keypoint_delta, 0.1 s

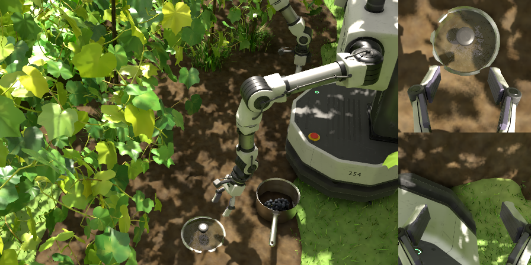R 470 1342 1865, 0 100 -1, 26 1 97, 96. L 88 1469 1179, -42 87 -25, -48 2 88, 68. Camera 1603, 0 67 74, 100 0 0

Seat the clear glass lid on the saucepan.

R500500500500500500500500500 L479520492484489487491490491
